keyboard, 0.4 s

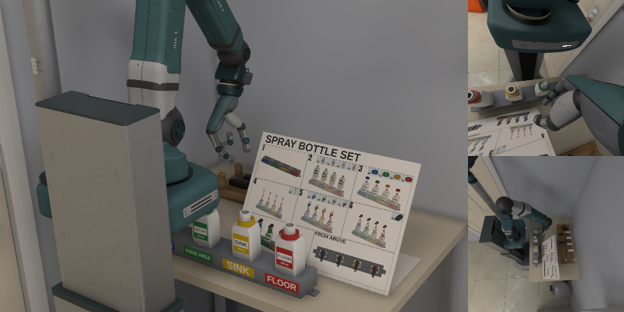R -16 630 1580, 48 86 -17, -87 44 -20, 14, tips 15 26 124, 15 68 125, 6 43 74. Base. Camera 889, -1 38 93, 100 4 0

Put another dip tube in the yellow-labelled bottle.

> d72 r37 w26 i11 e38 l12 x1
